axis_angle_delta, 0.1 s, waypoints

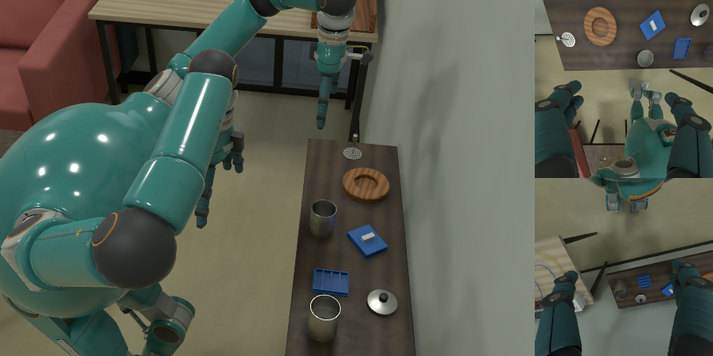R 302 -31 296, 0 0 -100, 0 100 0, 126, tips 0 -75 146, 12 74 147, -12 74 147. L 417 288 304, 0 0 -100, 12 -99 0, 117, tips 0 68 146, 12 -66 147, -12 -66 147. Base. Camera 582 -670 950, -21 71 -67, 95 31 3

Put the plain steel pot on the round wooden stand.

right position: 0.0 0.0 0.0
left position: 1.2 -2.0 -3.9; rotation: 0.00 0.00 1.00 34.7; gripper: 8.9; thumb: 0.0 -1.2 0.0; index: 0.0 1.7 0.0; middle: 0.0 1.7 0.0
base: 0.1 -0.1 0.0
